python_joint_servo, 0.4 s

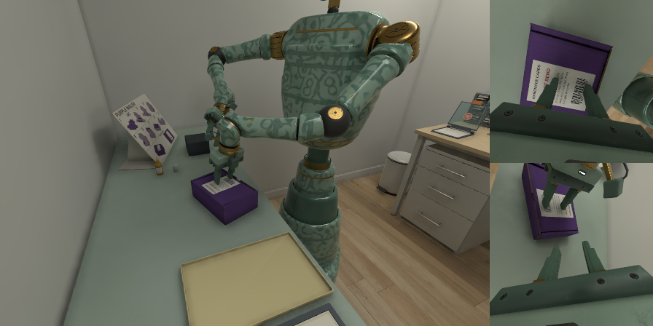R joints 83 57 -117 120 18 -35 15, 465 -166 977, 61 46 -65, 71 6 71, 40. L joints 55 3 -65 61 80 -90 -10, 504 -30 887, 4 -25 -97, -100 -8 -2, 47. Torso joints 422. Base. Camera 863 581 1314, -53 -71 -46, -80 60 -1
right.servo_j([1.447, 0.996, -2.037, 2.087, 0.323, -0.605, 0.266])
right.gripper.move(0.040)
left.servo_j([0.962, 0.045, -1.129, 1.065, 1.399, -1.575, -0.171])
left.gripper.move(0.047)
torso.move(0.422)
base.move(0.000, 0.000, 0.000)

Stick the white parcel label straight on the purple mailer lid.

left.servo_j([0.993, 0.275, -1.073, 1.396, 1.620, -1.803, -0.014])
